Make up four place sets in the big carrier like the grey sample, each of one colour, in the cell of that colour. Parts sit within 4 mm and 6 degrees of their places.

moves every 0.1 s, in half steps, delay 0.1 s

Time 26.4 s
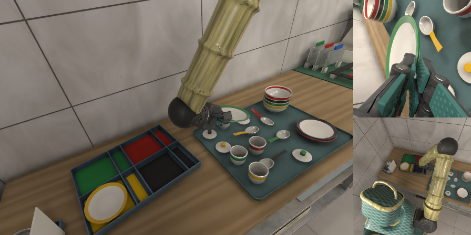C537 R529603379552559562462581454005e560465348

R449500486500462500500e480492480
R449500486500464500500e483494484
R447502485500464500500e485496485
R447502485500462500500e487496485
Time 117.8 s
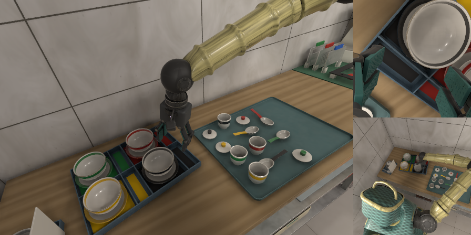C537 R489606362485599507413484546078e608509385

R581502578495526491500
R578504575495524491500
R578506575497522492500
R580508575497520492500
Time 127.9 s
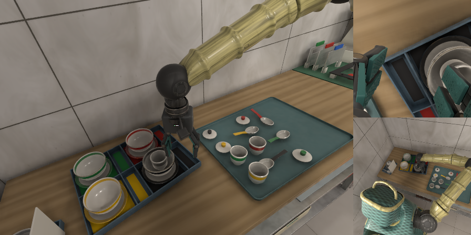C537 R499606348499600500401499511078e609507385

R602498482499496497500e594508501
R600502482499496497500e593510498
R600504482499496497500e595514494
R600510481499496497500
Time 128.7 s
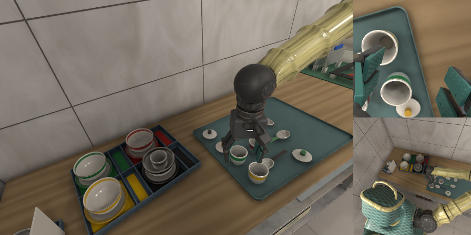C537 R541609340499600500400499506078e648514382

R546528490
R522518495501500498500
hold
hold
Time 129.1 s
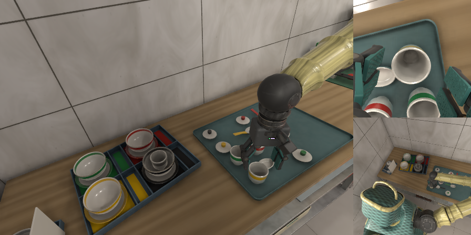C537 R552615338499600500400499505078e659519379

hold
R500512500
R499526502501500498500
R497530501
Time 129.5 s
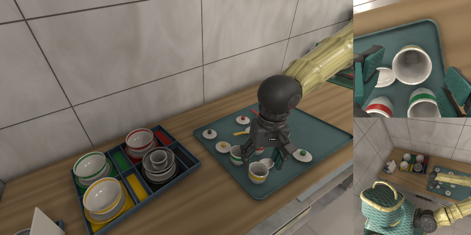C537 R552617338499600500400499505078e657520380

R498526499
R501520498
R500516500e498514504
hold
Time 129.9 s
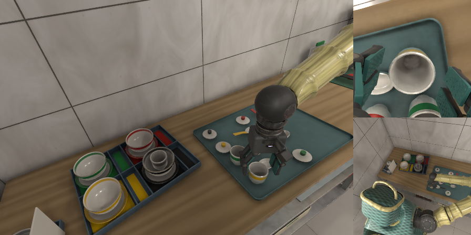C537 R552622338500600500400500505078e656521381

hold
hold
R501500498500500500460
R501500498500500500460
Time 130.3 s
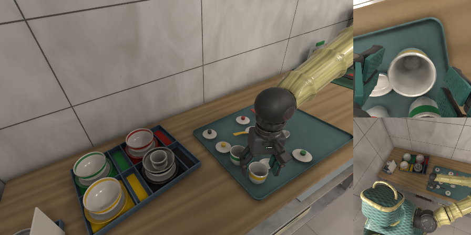C537 R552623339500600500400500505078e656522381

R500500500500500500460
R498500499500500500460
R498500499500500500490
R498500499500500500490
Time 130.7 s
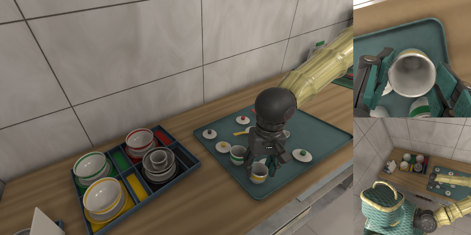C537 R552623339500600500400500505054e656522381

R500492500500500500490
R500476500
R501464498
R499458497
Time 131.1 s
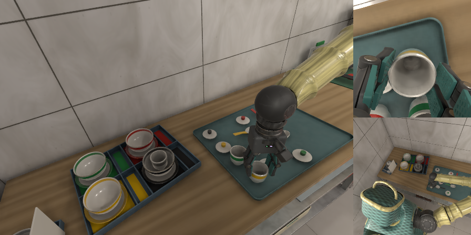C537 R552621339500600500400500505054e657521381

R498466499
R498484499
hold
hold
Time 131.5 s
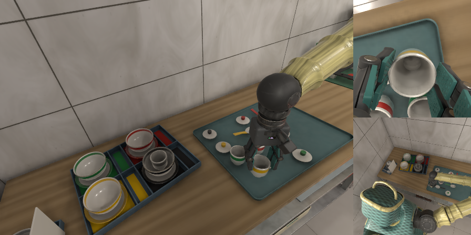C537 R552614338500600500400500505054e658518379

R500498500
hold
hold
R497498501
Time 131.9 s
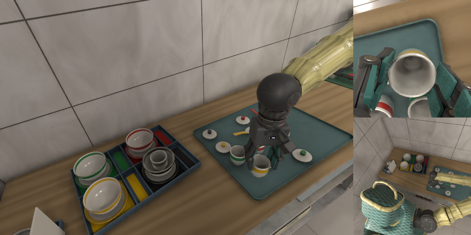C537 R552614338500600500400500505054e658518379

hold
hold
hold
R480486495500498500500
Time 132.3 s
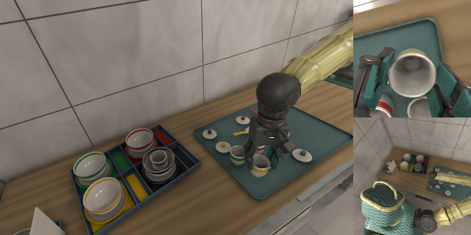C537 R552614339500600500400500505054e658518379

R458472492500494500500
R432466489501492498500e420468517
R414466487500488500500
R405472486500486500500
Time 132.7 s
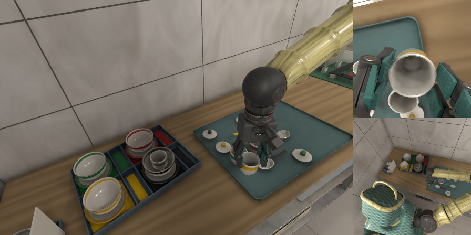C537 R538607337501600500400501499054e642511383

R404476485499486502500
R400478484499484502500
R399482485499482502500
R401484486499482502500e400492499
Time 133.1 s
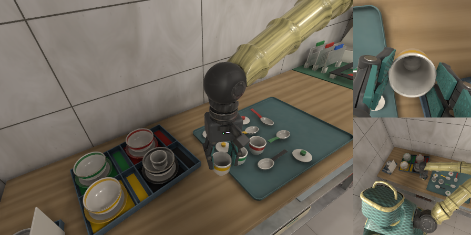C537 R519603334501600500401501488054e623506384

R401486486499482502500e403496496
R401488486501480503500e403496492
R399490485501478503500e405496488
R399490485499478502500e405504486
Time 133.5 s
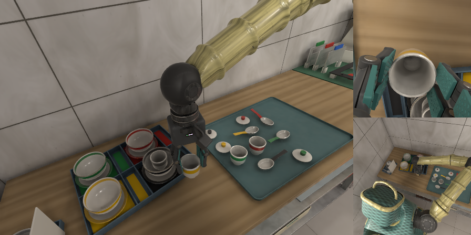C537 R497600332501600500404501473054e600504383

R399492485500480500500
R401496486502480501500
R399496485501480503500
R399498485499482502500
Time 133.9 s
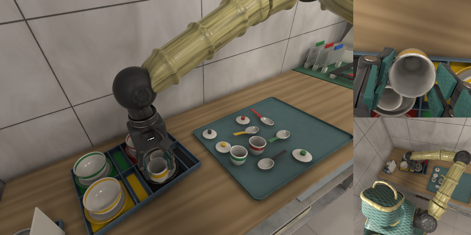C537 R474599329501600500409501458054e579504379

R400502488499482502500
R400504488501484503500
R401508486501486503500
R405512488501486503500
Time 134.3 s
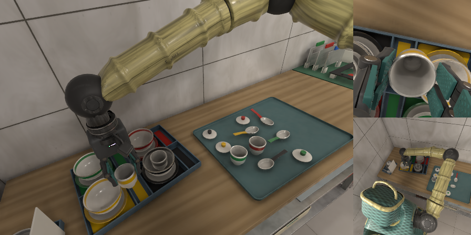C537 R449599325501600499416501446054e554509371

R411518489501486503500
R429522492501490503500
R450522495502494501500
R477514498
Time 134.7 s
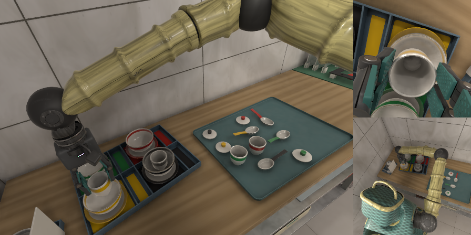C537 R434603323501600500420500440054e543514366

R495504502
hold
R502498501
R500502500
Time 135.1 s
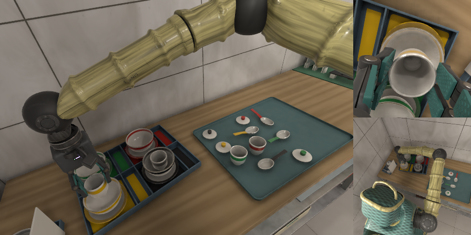C537 R432604323501600500421501439054e540516365

R498516504499500502500
R499530506501502503500
R499538506
R499538502
